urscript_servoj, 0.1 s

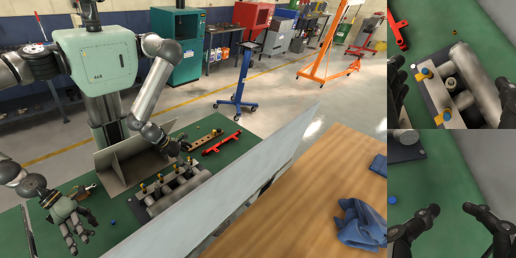R joints 79 75 -116 108 -7 -7 125, 578 -315 141, 64 39 -66, 77 -38 51, 30, tips 0 -25 144, 23 102 129, 0 23 146, -23 101 131. L joints 105 -12 -139 92 -77 -1 -24, 545 135 162, 33 58 -75, 85 -53 -4, 123, tips 0 72 145, 23 -70 147, 0 -69 147, -23 -70 147. Torso joints 877. Base. Camera 1022 -284 833, -58 54 -61, 65 76 5
servoj([1.3814, 1.3131, -2.0160, 1.8907, -0.1246, -0.1277, 2.1802]) # right
rq_move(195) # right
set_thumb([0.000, -0.025, 0.144]) # right
set_index([0.023, 0.102, 0.129]) # right
set_middle([0.000, 0.023, 0.146]) # right
set_ring([-0.023, 0.101, 0.131]) # right
servoj([1.8293, -0.2092, -2.4238, 1.5971, -1.3486, -0.0095, -0.4231]) # left
rq_move(6) # left
set_thumb([0.000, 0.072, 0.145]) # left
set_index([0.023, -0.070, 0.147]) # left
set_middle([0.000, -0.069, 0.147]) # left
set_ring([-0.023, -0.070, 0.147]) # left
set_torso([0.877])
set_base([0.000, 0.000, 0.0000])

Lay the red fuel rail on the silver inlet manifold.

servoj([1.3820, 1.3124, -2.0157, 1.8925, -0.1257, -0.1305, 2.1807]) # right
rq_move(193) # right
set_thumb([0.000, -0.026, 0.144]) # right
set_ring([-0.023, 0.103, 0.128]) # right
servoj([1.8741, -0.1206, -2.3950, 1.6738, -1.3211, -0.0156, -0.4048]) # left
rq_move(42) # left
set_thumb([0.000, 0.062, 0.145]) # left
set_index([0.023, -0.060, 0.147]) # left
set_middle([0.000, -0.059, 0.147]) # left
set_ring([-0.023, -0.060, 0.147]) # left
set_base([0.000, 0.000, 0.0003])
